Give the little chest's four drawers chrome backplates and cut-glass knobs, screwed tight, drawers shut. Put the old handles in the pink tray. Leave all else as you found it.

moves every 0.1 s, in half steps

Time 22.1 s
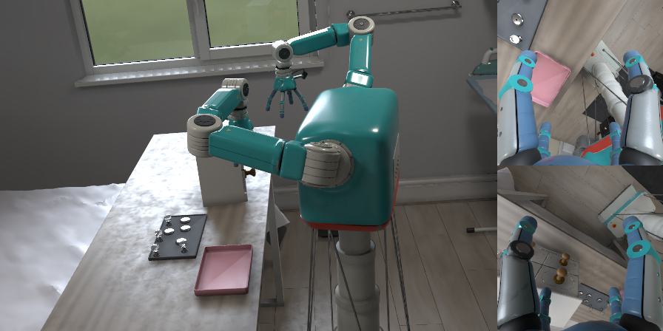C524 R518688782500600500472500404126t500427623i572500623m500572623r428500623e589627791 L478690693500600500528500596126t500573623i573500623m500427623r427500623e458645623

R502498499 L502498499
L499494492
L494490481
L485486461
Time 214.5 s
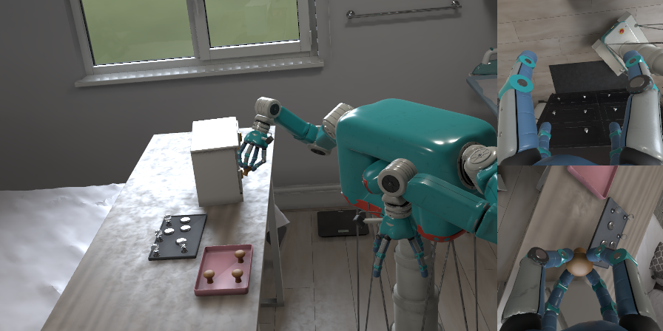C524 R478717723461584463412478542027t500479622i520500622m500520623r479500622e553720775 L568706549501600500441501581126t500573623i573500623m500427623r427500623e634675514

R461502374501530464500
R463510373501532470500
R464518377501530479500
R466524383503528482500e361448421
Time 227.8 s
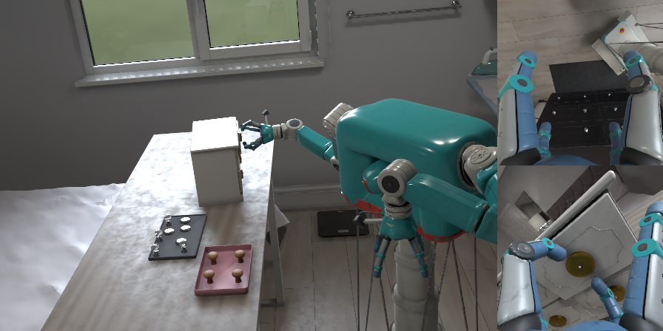C524 R472723815400500494500600510047t500470611i592500612m500530611r405500610e573736762 L568706549501600499441501581126t500573623i573500623m500427623r427500623e634675514

R489502499
R491500499
R494500500
R494502500
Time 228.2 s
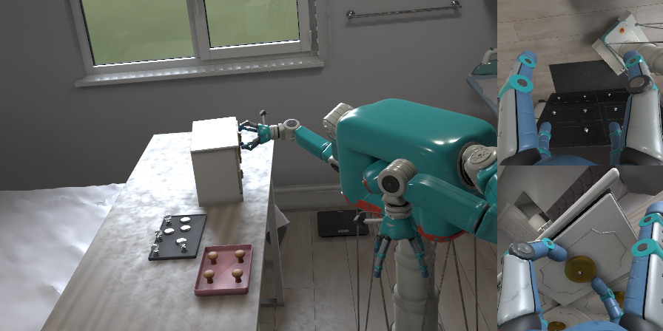C524 R469723815400500494500600510047t500470611i592500612m500530611r405500610e571736763 L569706549501600499441501581126t500573623i573500623m500427623r427500623e634675514

R493502498
R493502498
R495500497t500499500
R496500499
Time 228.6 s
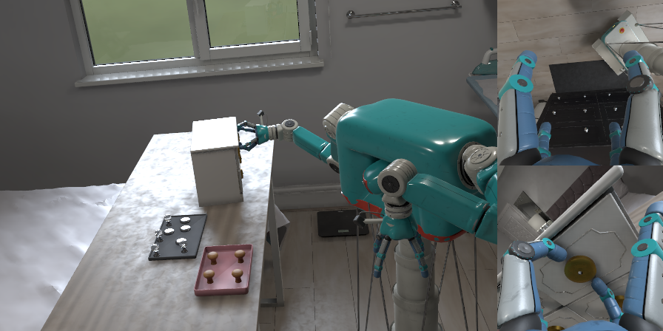C524 R467723815400500494500600510047t500470611i592500612m500530611r405500610e570736763 L569706549501600499441501581126t500573623i573500623m500427623r427500623e634675514

R496500499
R498502501
R497502499
R497500499500500500500t500500501
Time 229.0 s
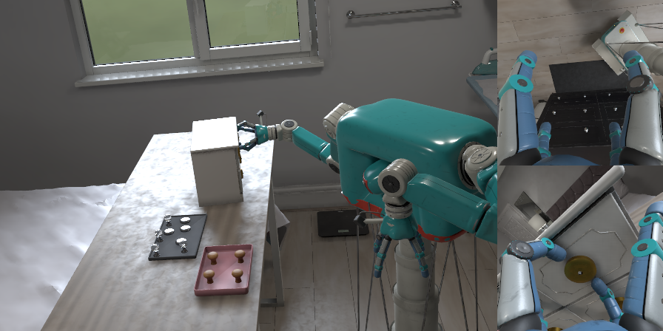C524 R467723815400500495499600510047t500469611i592500612m500530611r405500610e570736763 L569706549501600499441501581126t500573623i573500623m500427623r427500623e634675514

hold
Rm500500501
hold
Rt500503501m500496501
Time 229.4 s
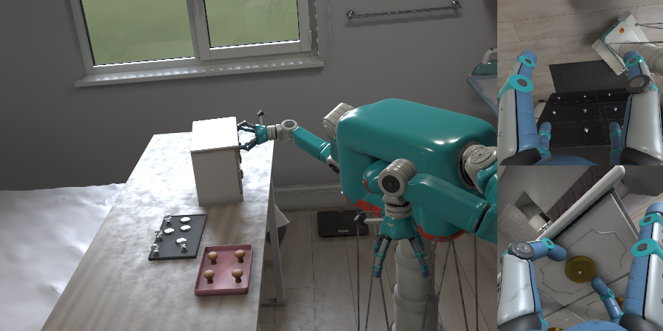C524 R467723815400500494499599510047t500470611i592500612m500530611r405500610e569736763 L569706549501600499441501581126t500573623i573500623m500427623r427500623e634675514

Rt500511500m500488500
Rm500488500r499500499
Rt500507499m500492499
Rt500500499m500499499
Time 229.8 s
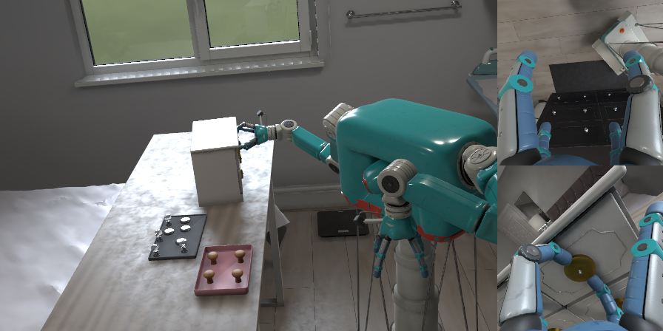C524 R467723815400500494499600510032t500477612i592500612m500522612r405500610e569736763 L568706549501600499441501581126t500573623i573500623m500427623r427500623e634675514

Rt500504497i503500497m500492496r500500499
Rt500510494i501500500m500485491r502500501
Rt500513492i498500502m500480487r504500503
Ri496500503r505500504
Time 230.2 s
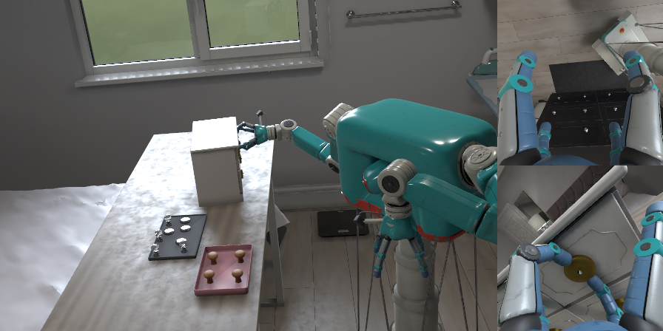C524 R466723815400500494500599510031t500478611i592500613m500522611r409500613e569735763 L569706549501600499441501581126t500573623i573500623m500427623r427500623e634675514

R507502502t500513492i495500504m500480487r505500504
R509502503i495500504r505500504
R513500502i495500503r505500503
R517500501
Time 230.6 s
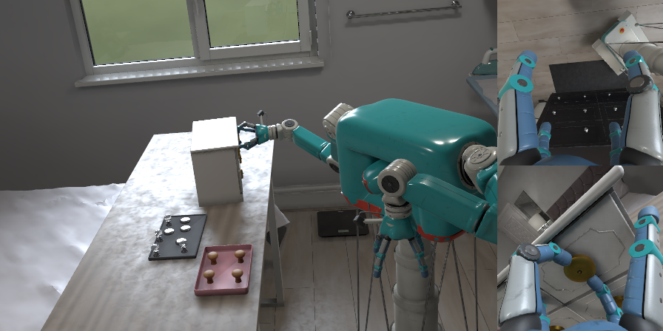C524 R468723815400500494500599510031t500478611i585500617m500522611r414500617e570735763 L568706549501600499441501581126t500573623i573500623m500427623r427500623e634675514

R521500501
R525500500t500513492i496500502m500480488r504500503
R536500501i495500503r506500503
R543502503
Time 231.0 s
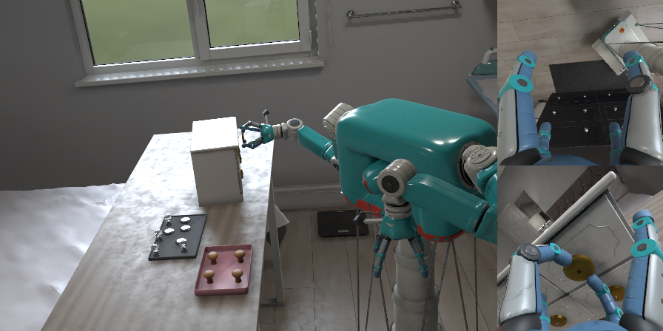C524 R474723816400500494500599510030t500478611i581500619m500521611r419500620e574736762 L568706549501600499441501581126t500573623i573500623m500427623r427500623e634675514

R541502503i496500502m500480487r501500501
R532502502r502500501
R519500500
Ri498500501r500500499
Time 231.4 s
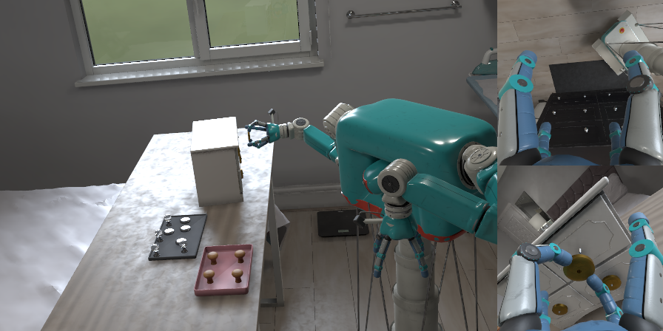C524 R479723816400500494500599510030t500478611i578500621m500521611r422500621e578736761 L568706549501600499441501581126t500573623i573500623m500427623r427500623e634675514

Ri498500501r500500499
R504502501r501500500
R506502498r504500502
R511502488506494498500
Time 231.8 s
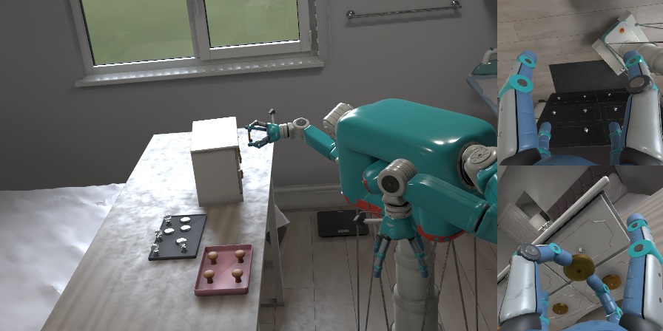C524 R479723815400500494500599511030t500478611i576500622m500521611r423500621e578736761 L568706549501600499441501581126t500573623i573500623m500427623r427500623e634675514

R517504475513488494500
R529506455523478486500
R541508438534470481500
R548510428543462478500
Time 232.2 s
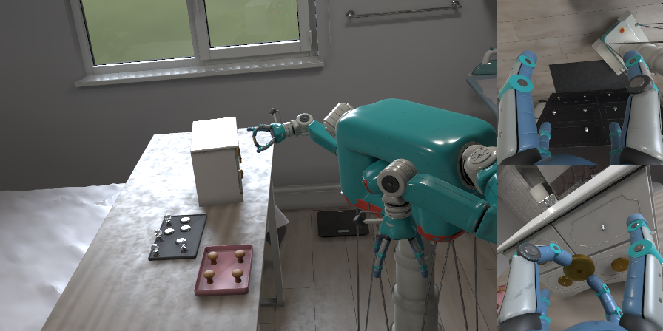C524 R484724806403512481506596527030t500478611i576500622m500521611r425500622e585734762 L568706549501600499441501581126t500573623i573500623m500427623r427500623e634675514

R551512425547458476500
R552514426550456478500
R549516430549454482500
R543518431549452484500
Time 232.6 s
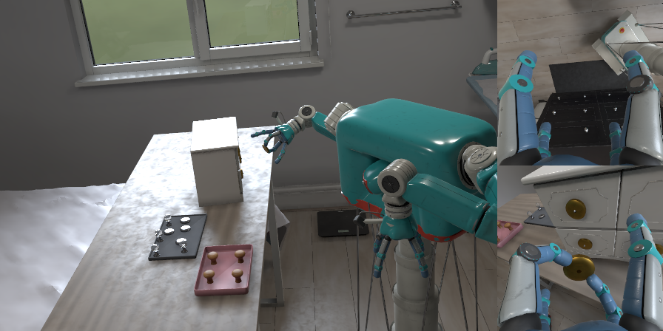C524 R494728789417539461507578562030t500478611i576500622m500521611r425500622e595727764 L569706549501600499441501581126t500573623i573500623m500427623r427500623e634675514

R537518431549452484500
R527518426550454486500
R516518421551454488500
R503516413549452488500e459484534
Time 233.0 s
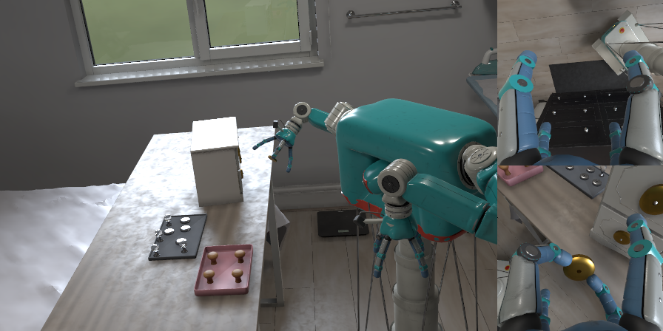C524 R500733771441567455484545588030t500478611i576500622m500521611r425500622e600721767 L569706549501600499441501581126t500573623i573500623m500427623r427500623e634675514

R492514404549452488500
R479514395548454491500
R469512390544454492500
R459508385537458492500
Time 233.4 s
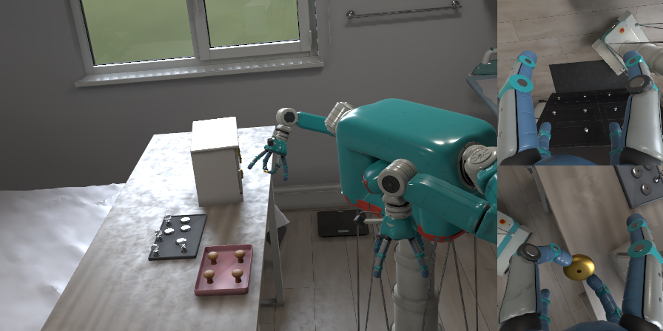C524 R494736748461585464455516588030t500478611i576500622m500521611r425500622e591716774 L569706549501600499441501581126t500573623i573500623m500427623r427500623e634675514

R449506382535462493500
R445504383531466492500
R443502384527468493500
R441502384525470494500
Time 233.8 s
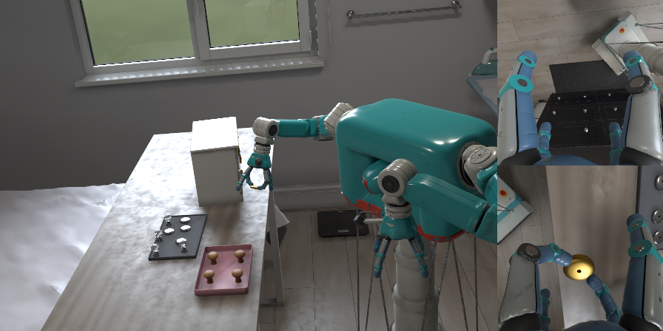C524 R481738722474594477434501575030t500478611i576500622m500521611r425500622e557709781 L568706549501600499441501581126t500573623i573500623m500427623r427500623e634675514

R441502389523472493500e290456455
R446500398519476494500
R451500407515478495500
R455500412513480494500
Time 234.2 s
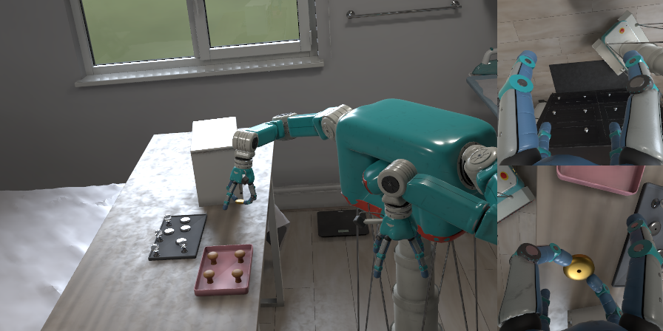C524 R469739700482598487422494562030t500478611i576500622m500521611r425500622e522700772 L568706549501600499441501581126t500573623i573500623m500427623r427500623e634675514

R455500412511480494500e379510392
R453502406511480494500e394540375
R453504393510476492500e403546357
R453506381510474492500
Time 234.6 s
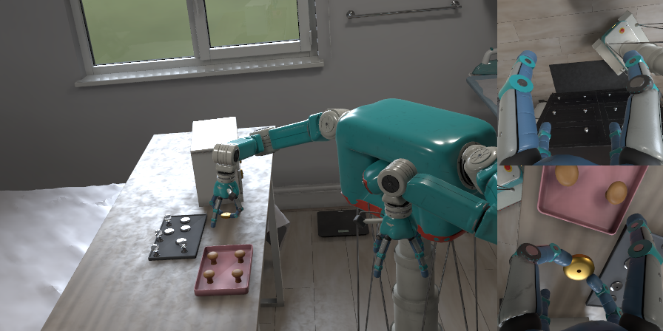C524 R458740679490599493412494548030t500478611i576500622m500521611r425500622e501703750 L568706549501600499441501581126t500573623i573500623m500427623r427500623e634675514

R457510375510472492500
R469516378508470493500
R490526385506468492500
R513534397506468492500
